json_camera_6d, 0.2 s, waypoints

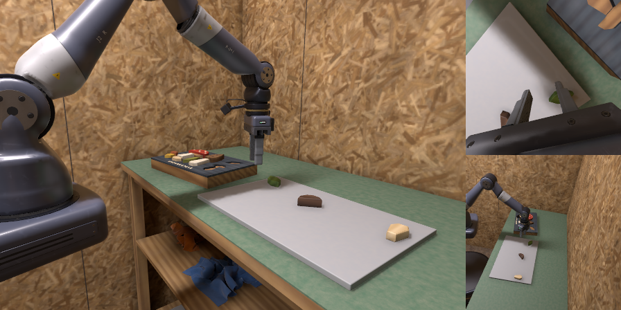R 64 9 815, -1 98 22, -18 -21 96, 43. Camera 286, 0 -98 -22
{"arm": {"position": [0.064, 0.009, 0.815], "rotation": [-0.983, 0.034, -0.182, -0.185, -0.214, 0.959], "gripper": 0.043}}

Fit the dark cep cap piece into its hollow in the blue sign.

{"arm": {"position": [0.154, 0.038, 0.730], "rotation": [-0.995, -0.027, 0.100, 0.103, -0.210, 0.972], "gripper": 0.043}}
